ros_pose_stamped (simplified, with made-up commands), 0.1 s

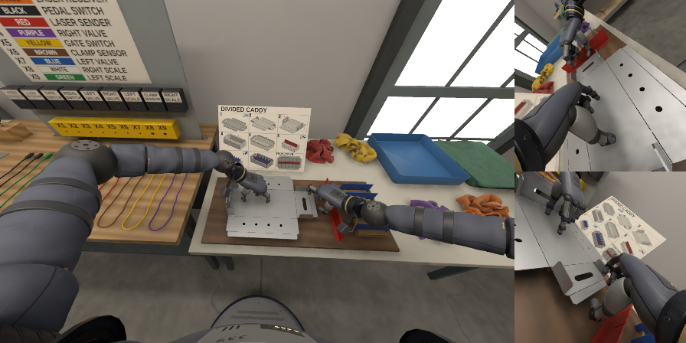R 507 -209 818, 31 23 -92, 73 56 39, 36, tips 15 11 114, 15 81 113, 6 43 74, -10 41 66, -21 39 60. L 505 19 817, 0 0 -100, 1 100 0, 54, tips 16 1 124, 15 -93 125, 6 -44 74, -10 -40 66, -21 -39 59. Base. Camera 126 3 1395, 68 2 -74, 3 -100 0
right_pose: {position: {x: 0.5070, y: -0.2089, z: 0.8178}, orientation: {x: 0.433, y: 0.879, z: 0.178, w: 0.091}}
right_gripper: {position: 0.0365}
right_thumb: {thumb_x: 0.0151, thumb_y: 0.0109, thumb_z: 0.1137}
right_index: {index_x: 0.0150, index_y: 0.0814, index_z: 0.1126}
right_middle: {middle_x: 0.0060, middle_y: 0.0434, middle_z: 0.0744}
right_ring: {ring_x: -0.0099, ring_y: 0.0407, ring_z: 0.0659}
right_little: {little_x: -0.0212, little_y: 0.0390, little_z: 0.0596}
left_pose: {position: {x: 0.5045, y: 0.0192, z: 0.8172}, orientation: {x: 0.004, y: 1.000, z: -0.002, w: 0.001}}
left_gripper: {position: 0.0539}
left_thumb: {thumb_x: 0.0155, thumb_y: 0.0009, thumb_z: 0.1244}
left_index: {index_x: 0.0155, index_y: -0.0925, index_z: 0.1253}
left_middle: {middle_x: 0.0060, middle_y: -0.0436, middle_z: 0.0744}
left_ring: {ring_x: -0.0103, ring_y: -0.0404, ring_z: 0.0662}
left_little: {little_x: -0.0212, little_y: -0.0387, little_z: 0.0593}
base: {forward: 0.0000, left: 0.0000, turn_left: 0.000}

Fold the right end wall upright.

right_pose: {position: {x: 0.5082, y: -0.2092, z: 0.8041}, orientation: {x: 0.433, y: 0.879, z: 0.178, w: 0.091}}
right_gripper: {position: 0.0312}
right_thumb: {thumb_x: 0.0151, thumb_y: 0.0142, thumb_z: 0.1103}
right_index: {index_x: 0.0150, index_y: 0.0791, index_z: 0.1111}
right_middle: {middle_x: 0.0060, middle_y: 0.0435, middle_z: 0.0738}
right_ring: {ring_x: -0.0099, ring_y: 0.0404, ring_z: 0.0651}
right_little: {little_x: -0.0209, little_y: 0.0389, little_z: 0.0596}
left_pose: {position: {x: 0.5039, y: 0.0217, z: 0.7976}, orientation: {x: 0.005, y: 1.000, z: 0.003, w: -0.001}}
left_gripper: {position: 0.0533}
left_thumb: {thumb_x: 0.0154, thumb_y: 0.0000, thumb_z: 0.1246}
left_index: {index_x: 0.0150, index_y: -0.0933, index_z: 0.1253}
left_middle: {middle_x: 0.0060, middle_y: -0.0435, middle_z: 0.0741}
left_ring: {ring_x: -0.0105, ring_y: -0.0405, ring_z: 0.0664}
left_little: {little_x: -0.0207, little_y: -0.0392, little_z: 0.0588}
